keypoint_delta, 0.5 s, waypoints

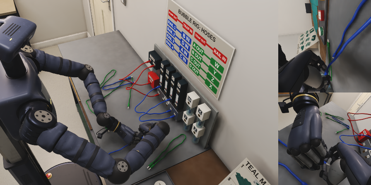R 21 1103 748, -14 99 -6, -42 0 91, 0, tips 18 36 106, 19 56 108, 7 45 63, -10 43 56, -22 42 51. L 1 1090 737, 72 60 35, -44 0 90, 11, tips 15 -28 124, 15 -66 125, 6 -43 74, -10 -40 66, -22 -39 60. Base. Camera 1157, 0 71 71, 100 0 0

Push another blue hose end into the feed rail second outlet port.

R500500500t502515492i503487491m500500500r500499500l500500500 L501501501505500490496500510t500493500i501509500m500500500l500500500
